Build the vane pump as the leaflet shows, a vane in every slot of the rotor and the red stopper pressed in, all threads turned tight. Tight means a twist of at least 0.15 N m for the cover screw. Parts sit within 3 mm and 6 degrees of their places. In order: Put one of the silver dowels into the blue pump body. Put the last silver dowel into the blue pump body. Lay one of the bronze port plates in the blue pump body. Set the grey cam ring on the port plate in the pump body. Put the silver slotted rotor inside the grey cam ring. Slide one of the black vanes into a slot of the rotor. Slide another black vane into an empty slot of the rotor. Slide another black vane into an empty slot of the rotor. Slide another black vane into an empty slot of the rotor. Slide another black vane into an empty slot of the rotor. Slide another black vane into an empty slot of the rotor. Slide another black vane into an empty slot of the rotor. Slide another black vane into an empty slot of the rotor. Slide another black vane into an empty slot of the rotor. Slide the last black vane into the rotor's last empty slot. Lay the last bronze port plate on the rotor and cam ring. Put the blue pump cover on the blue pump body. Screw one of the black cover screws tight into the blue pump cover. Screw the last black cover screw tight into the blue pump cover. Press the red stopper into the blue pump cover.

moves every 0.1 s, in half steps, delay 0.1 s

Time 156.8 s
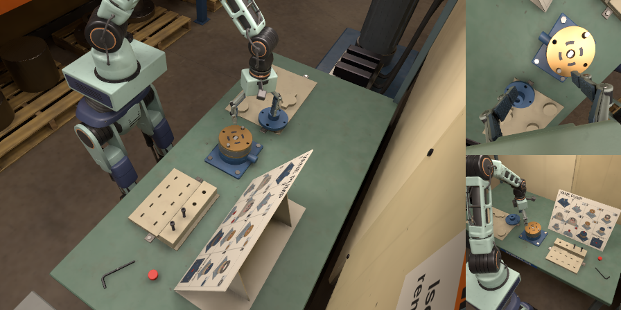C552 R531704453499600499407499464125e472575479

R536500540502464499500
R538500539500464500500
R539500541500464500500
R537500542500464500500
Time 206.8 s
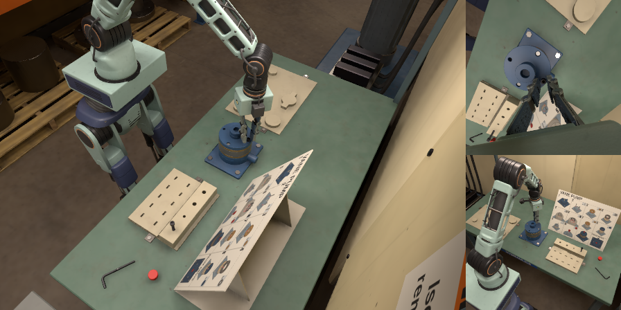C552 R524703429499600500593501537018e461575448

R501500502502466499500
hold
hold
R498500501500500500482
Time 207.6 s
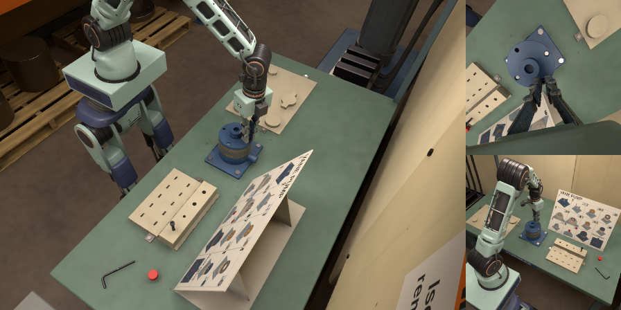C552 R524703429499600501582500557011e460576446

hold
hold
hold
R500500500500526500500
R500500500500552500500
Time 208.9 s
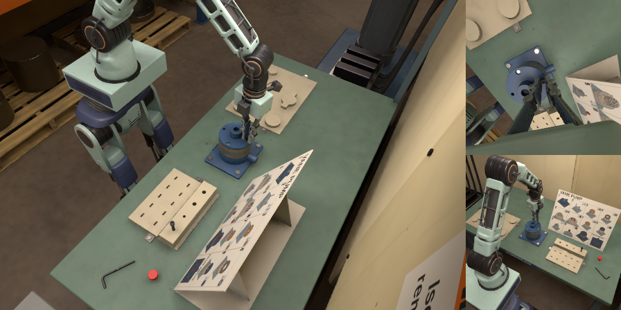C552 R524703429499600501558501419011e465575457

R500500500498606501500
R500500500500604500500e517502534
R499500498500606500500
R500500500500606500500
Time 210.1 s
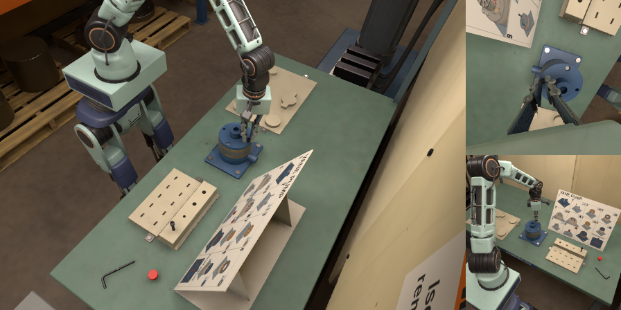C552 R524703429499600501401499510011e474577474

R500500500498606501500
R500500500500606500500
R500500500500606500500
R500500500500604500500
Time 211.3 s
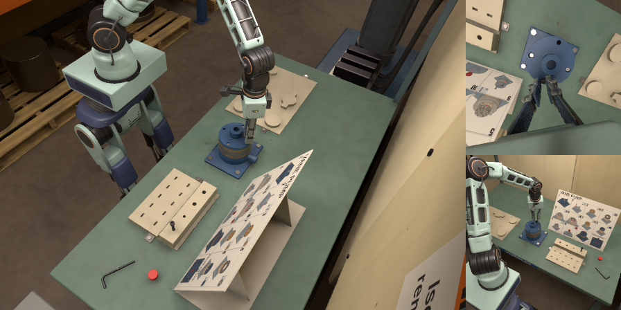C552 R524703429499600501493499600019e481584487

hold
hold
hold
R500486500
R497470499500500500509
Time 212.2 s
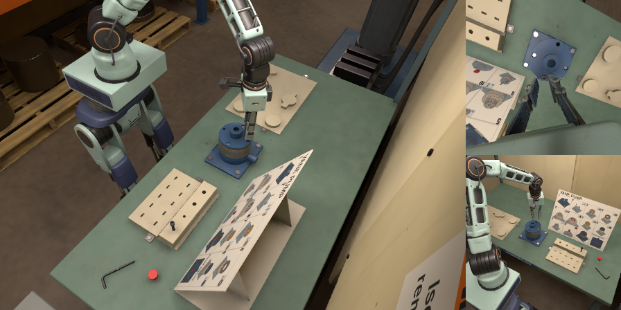C552 R524695428499600500490500600026e477581489

R477486468501468502500
R474494465501464502500
R473498463500462500500
R473502463500462500500
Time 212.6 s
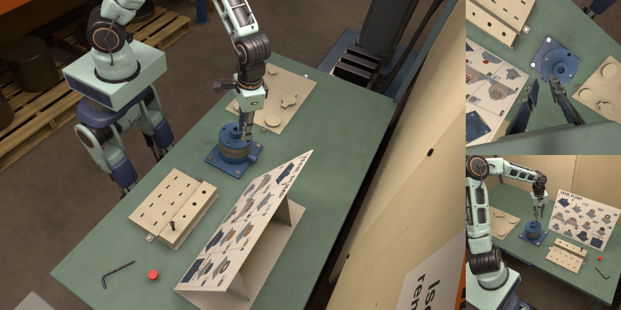C552 R519691422499600501468499595026e474577484

R473502463498462501500
R474504465500462500500
R472504466500462500500
R471504464500462500500
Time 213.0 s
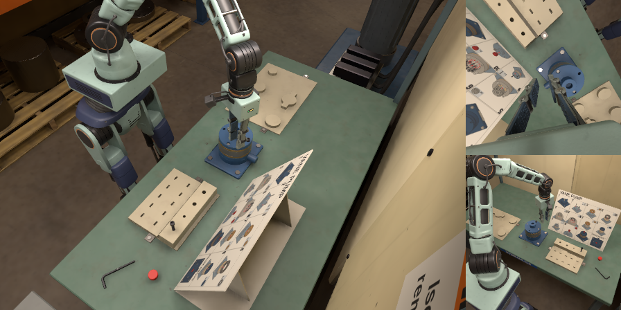C552 R512691413499600501439499579026e471575475

R473502463500462500500
R473502463500462500500
R473504463500462500500
R471504464498462501500
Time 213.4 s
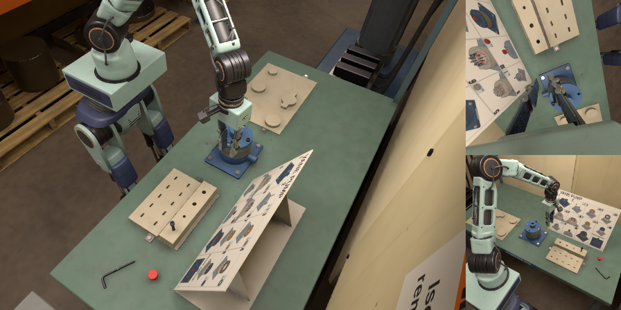C552 R507692406499600501421499561026e470575470

R474504465498462501500
R474502465500462500500
R473502463500462500500
R471504464500462500500
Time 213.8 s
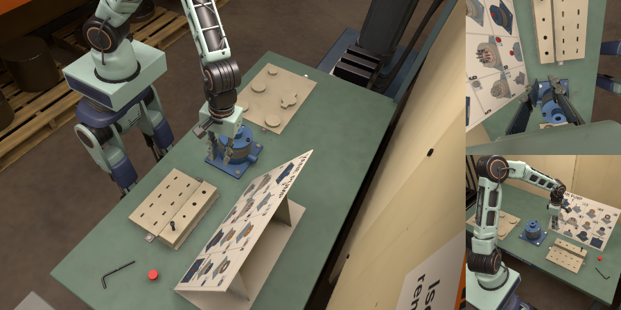C552 R500693398499600500405499532026e467574462

R471504464500462500500
R473502463500462500500
R473502463500462500500
R474504465500462500500
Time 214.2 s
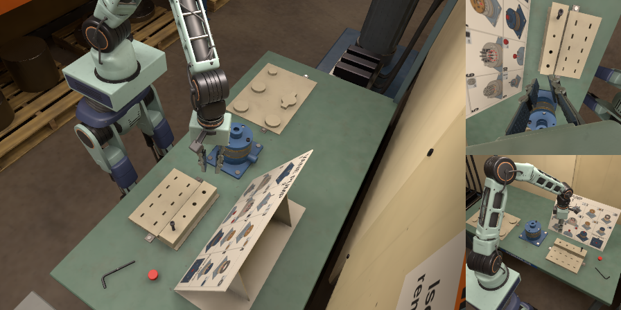C552 R495693390499600501400499504026e464575455

R471504464500462500500
R473504463500462500500
R473504463497462499500
R472504466498462501500
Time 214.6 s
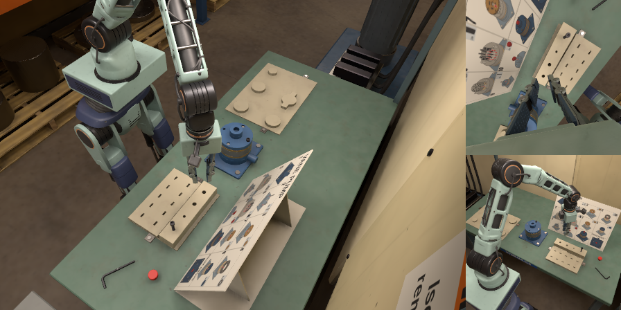C552 R489694383499600501402499478026e462575450

R472502466500462500500
R473502463500462500500
R473504463500462500500
R474504465500462500500
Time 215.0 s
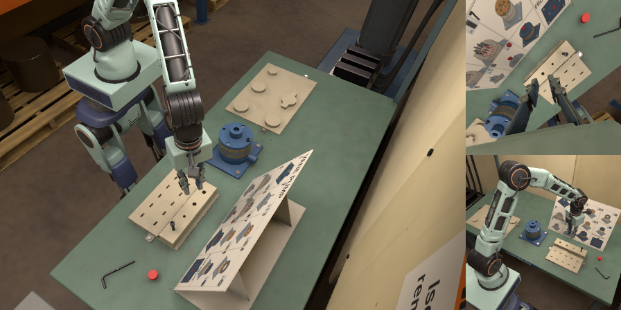C552 R483695375499600500413500451026e459576444

R474502465500464500500
R471504464500462500500
R473506463500462500500
R474510465500462500500e490512474
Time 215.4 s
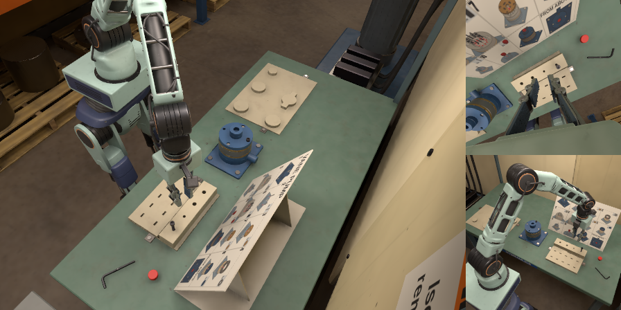C552 R477696367499600501430500428026e455578437

R475512467497466499500e493512475
R479518472497470499500
R485528478500478500500
R491536486500486500500
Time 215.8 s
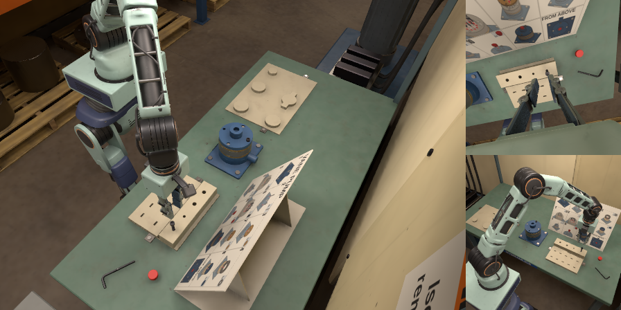C552 R472699360500600500453500412026e453582430

R495532493
R497522499498498501500
hold
R502504499500500500500
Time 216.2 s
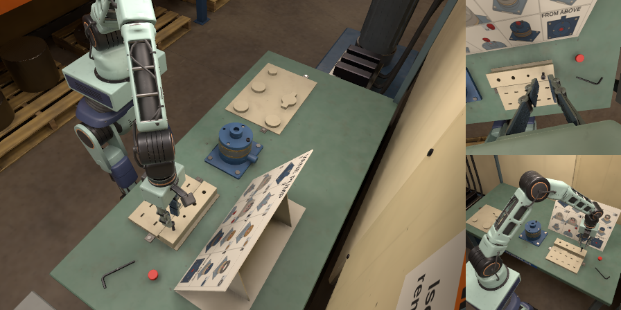C552 R471705358500600501457500410026e453584428

hold
R500500500
hold
hold
hold
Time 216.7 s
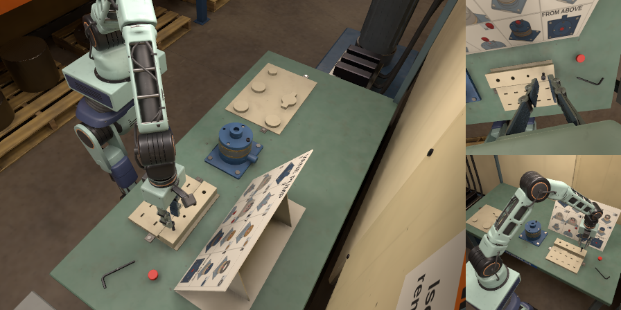C552 R471706358500600501457500410026e453584427

R500510500
R500520500
R500528500
R498526501
R498518501
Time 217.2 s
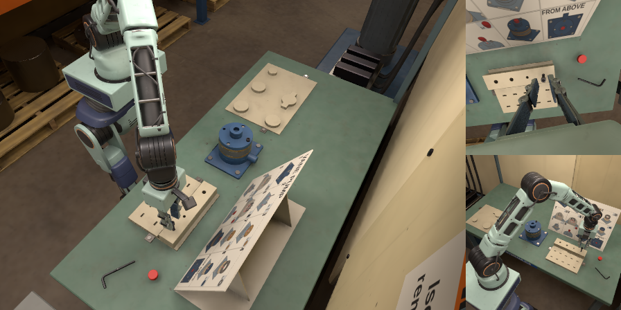C552 R471710358500600501457501410026e454587425

hold
hold
R501500502500500500474
hold
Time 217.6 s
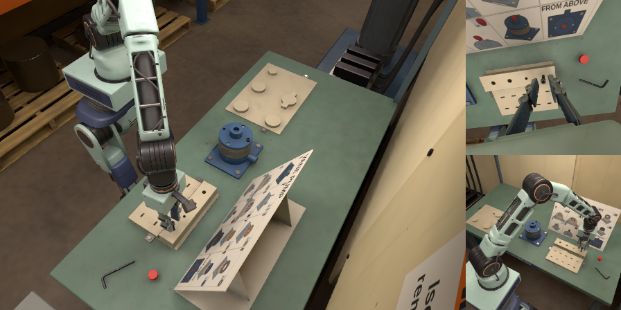C552 R471711358500600501457500410026e454587425

hold
hold
hold
hold
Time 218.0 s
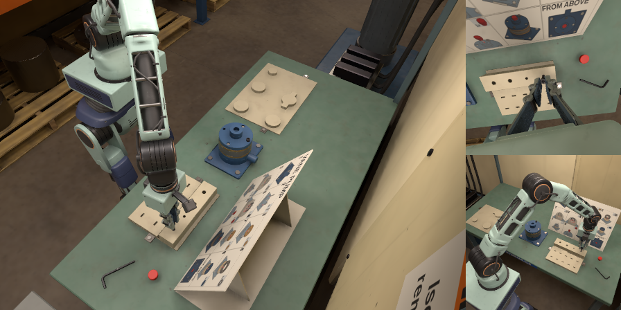C552 R471712359500600501457501410011e454587425

hold
hold
R499484498
R500468500
R500450500
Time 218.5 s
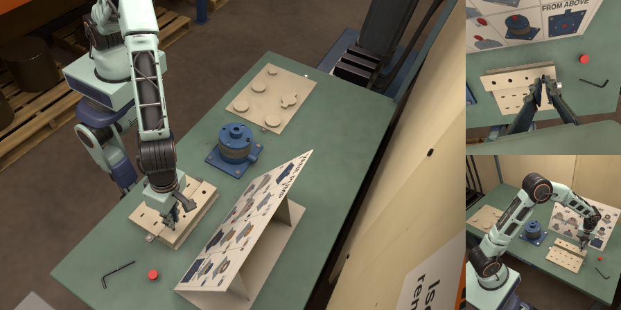C552 R471709358500600501457501410011e454585426

R501440504500498500500
R504440511500490500500
R508452521500482500500
R513464529500474500500
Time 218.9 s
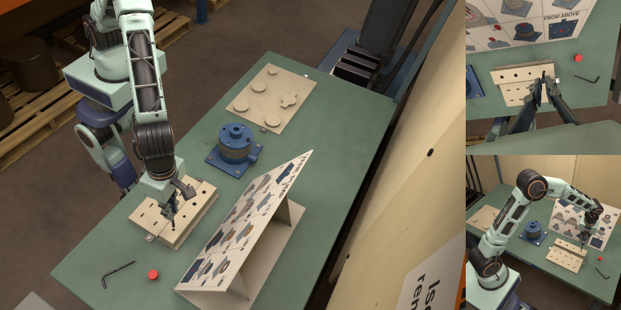C552 R471697360500600500462500408011e451579432

R516472537503466501500
R515480541503462501500
R515484541500462500500
R518488542500464500500
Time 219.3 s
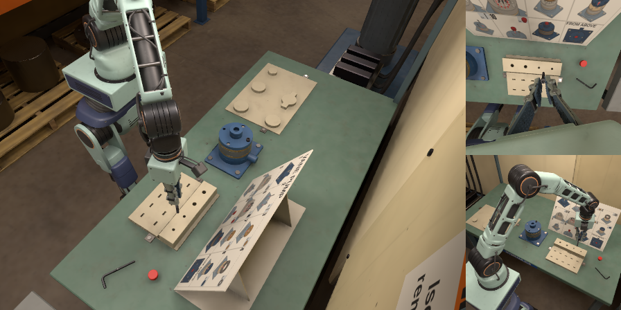C552 R475692368500600501486501401011e448574438

R518488542500464500500
R517488541502462499500
R515488541503462501500
R515488541501464502500
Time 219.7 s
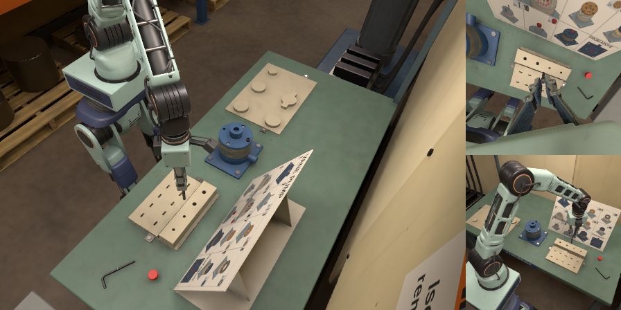C552 R478689376500600500511500401011e446571442

R515490541500464500500
R516490543502462499500
R517488541502462499500
R517488541500464500500
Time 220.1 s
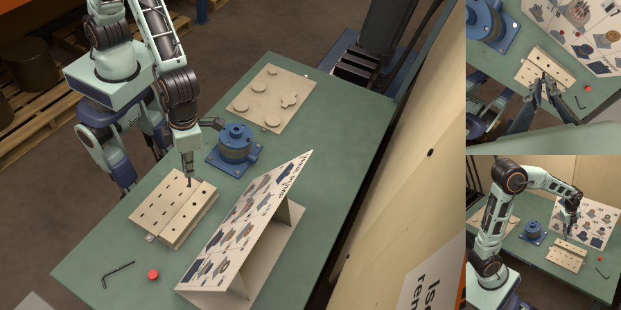C552 R482686386500600501542501409011e443567448

R517488541500464500500
R516488543500462500500
R516488543502462499500
R515488541502464499500
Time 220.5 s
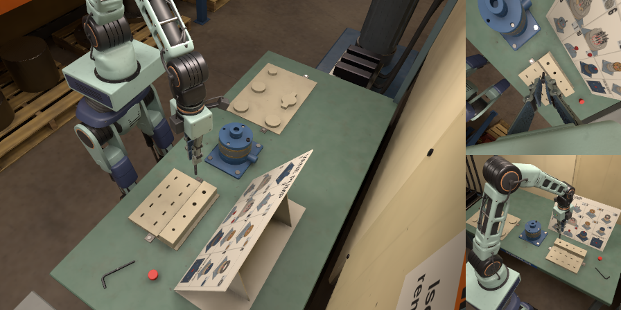C552 R486684395500600500566501425011e441564453

R515488541501464502500
R517490541500462500500
R518490542500462500500
R516490543502462499500
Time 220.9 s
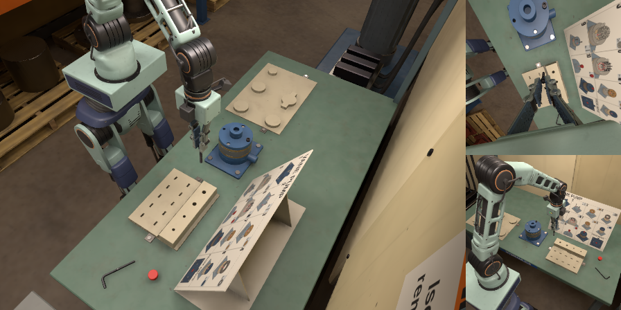C552 R489681404499600501584501446011e439562457

R515488541502464499500
R515488541500464500500
R515488541500462500500
R518488542500462500500
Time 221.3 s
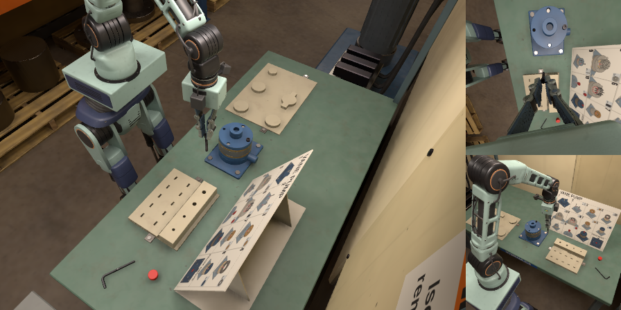C552 R493679413499600500596501472011e437561461

R517490541501464502500
R515488541503464501500
R515488541502462499500
R515488541500462500500
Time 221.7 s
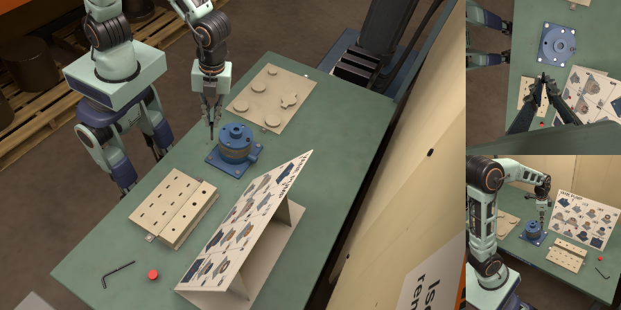C552 R496677421499600501600501496011e436560464

R518488542500464500500
R518488542500464500500
R515490541502462499500
R515492539502464499500
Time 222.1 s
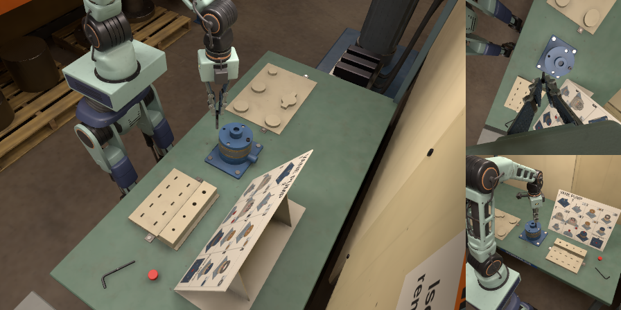C552 R500674430499600500597501525011e434559467

R517496541500464500500
R515502535500468500500
R511508530500474500500
R508520521502480499500
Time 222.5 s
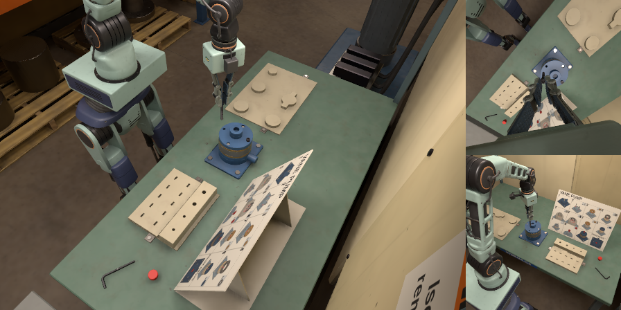C552 R503673439499600500587501549011e434559469

R506528515502486499500
R503528507
R501522502
R500512500
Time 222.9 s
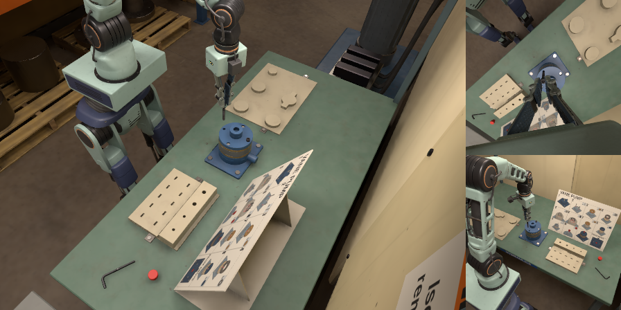C552 R504678442499600501581501558011e437559467

hold
hold
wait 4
R502514495
R503526490
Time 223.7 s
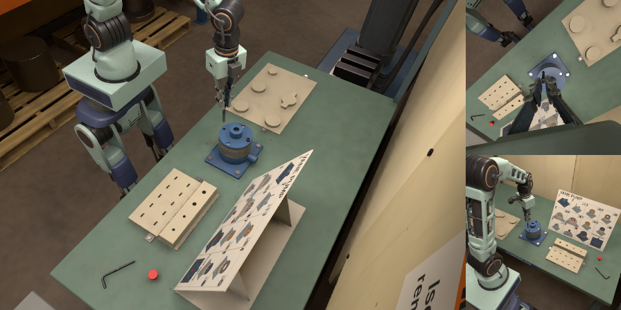C552 R504680442499600501581500558011e437560467

R501528491
R500522496497500499500
R500520500
R501520502
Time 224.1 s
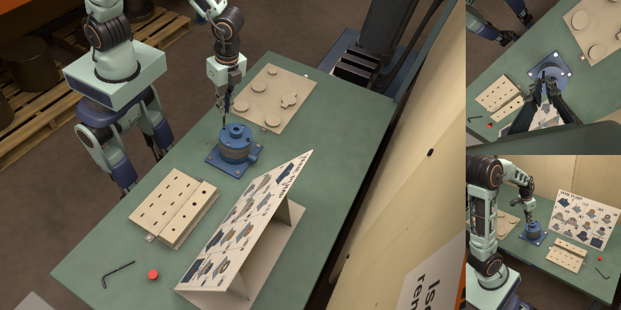C552 R505685441499600501581501558011e440561464

R500516500
R500512500
hold
R500502500
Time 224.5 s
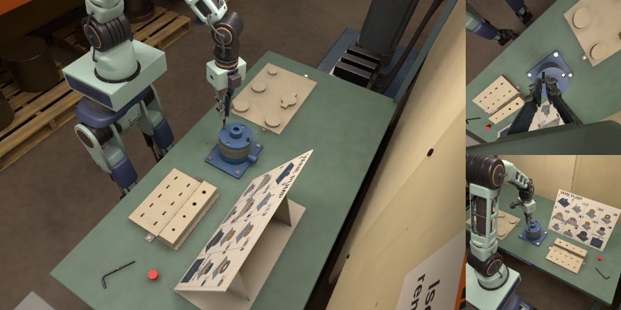C552 R505689441499600500581501558011e442562463

hold
hold
R500510500
R500522500
R500534500
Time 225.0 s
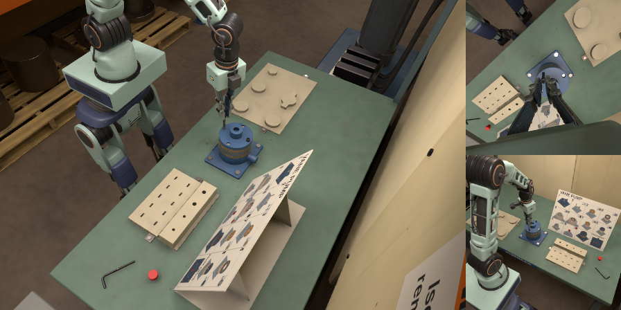C552 R505690441499600500581501558011e443562463

R501538502
R501540502
R498538501
R498530501
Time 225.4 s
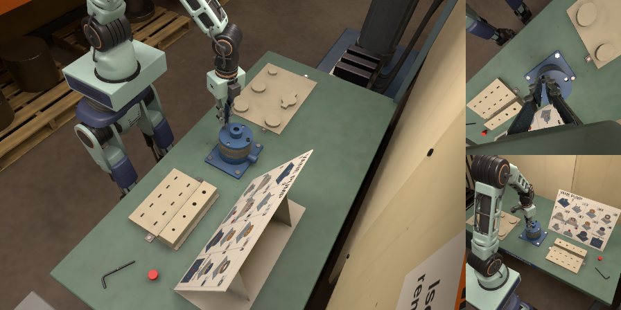C552 R505698441499600500581501558011e447564460

R498518501e515506501
R498508501
hold
hold
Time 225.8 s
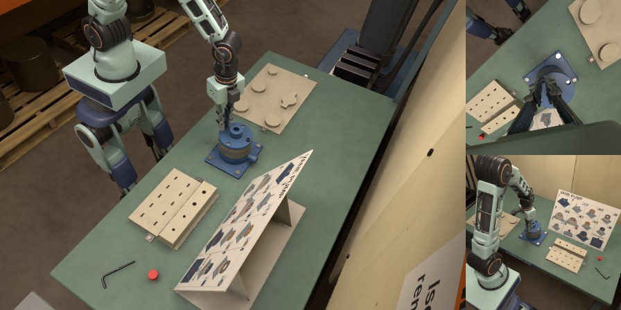C552 R505702441499600500581501558011e450566459

R498506501501524502500
R498506501500552500500
R498506501500576500500
R498506501500596500500
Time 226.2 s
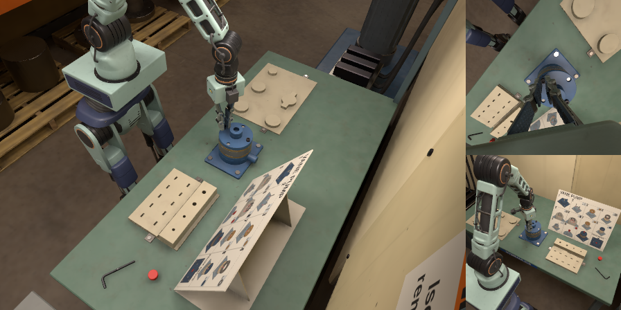C552 R505702441499600500591501542011e451565460

R498506501501604502500
R498506501501608502500
R500506500500606500500
R501504502500608500500
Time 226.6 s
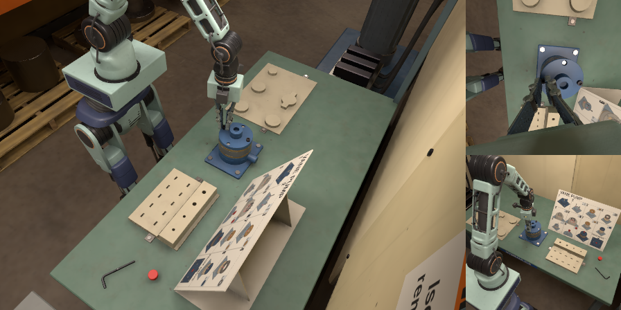C552 R504702441499600500592501460011e453565465

R501504502500608500500
R500504500500608500500
R500504500500608500500
R502504499500608500500e516506526
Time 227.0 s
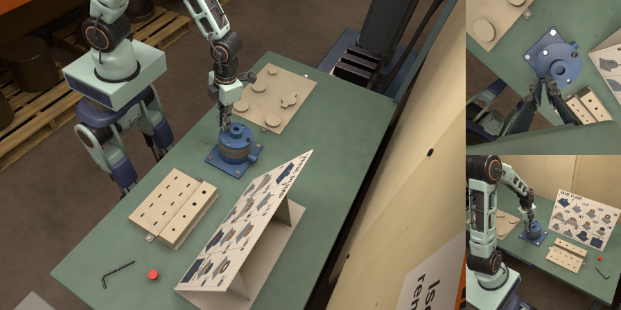C552 R504702441499600500536500407011e455565469

R502504499500608500500
R502504499500606500500
R502504499500608500500
R502504499500606500500
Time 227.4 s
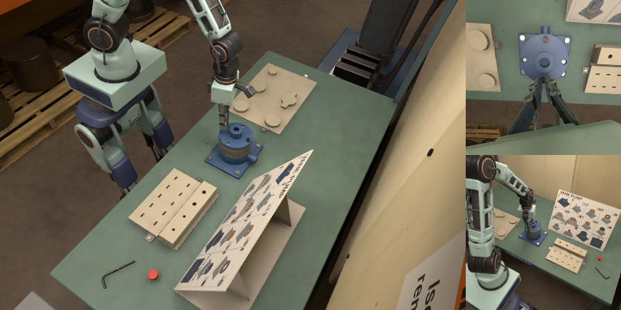C552 R504702441499600500466500406011e457566473

R501504497500606500500
R501504497500608500500
R501504497500608500500e518508532
R501504497500608500500
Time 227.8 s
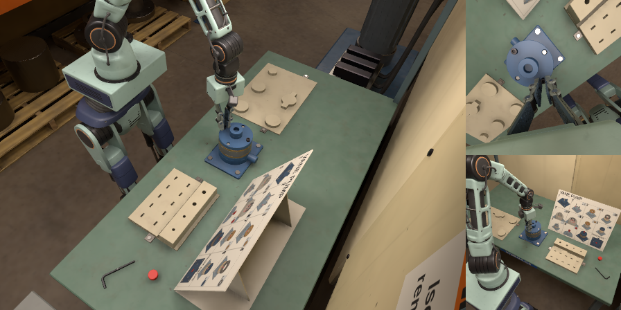C552 R504702441499600501409499458011e459567478

R499504498498608501500
R499504498498606501500
R499504498498606501500
R499504498500608500500
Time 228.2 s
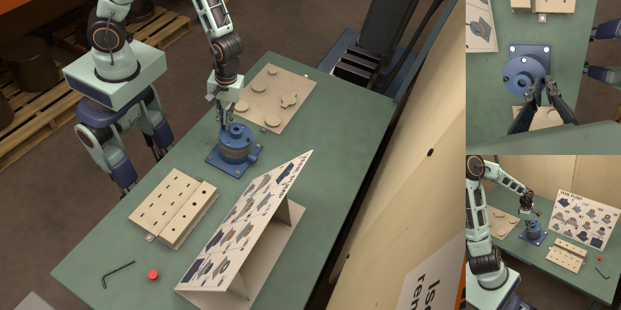C552 R505702441499600501411499545011e463569486

R499504498500608500500
R499504498499602503500
R497504499499586503500e522520537
R497504499500566500510
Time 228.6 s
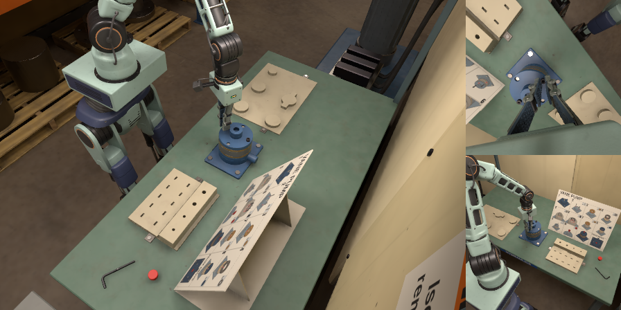C552 R505702441499600501468499595011e467573493

R497504499500536500507
hold
hold
R500498500500496500500
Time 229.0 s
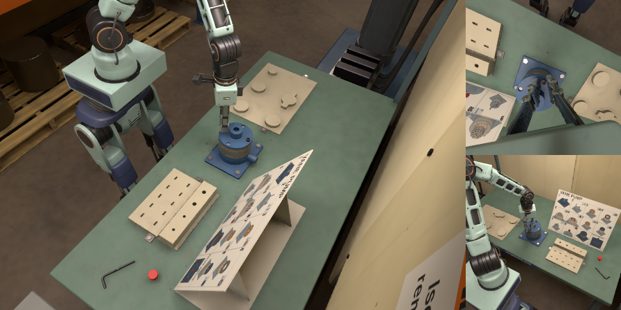C552 R504703441499600501490499599018e468574495

R500500500500476500500
R500500500500452500500
R500500500500424500500
R500498500500404500500
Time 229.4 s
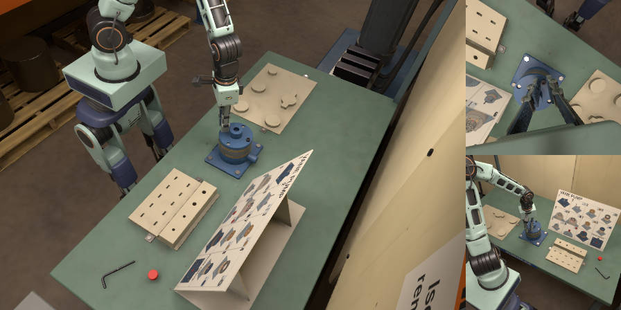C552 R504703441499600501472499596018e467573493

R500498500500396500500
R502500499500396500500
R502500499500396500500
R500498500500394500500
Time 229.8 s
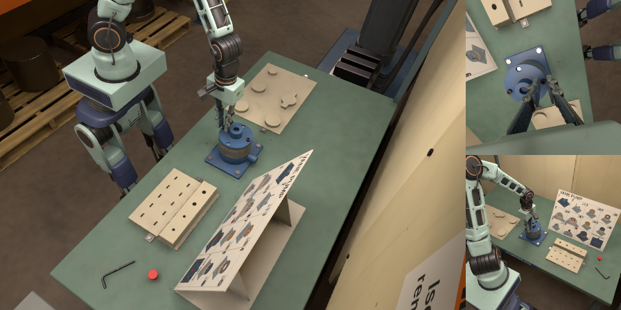C552 R504703441499600500409499542018e462569484

R501498502500394500500
R500500500500394500500
R500500500500394500500e490496478
R498500501500394500500
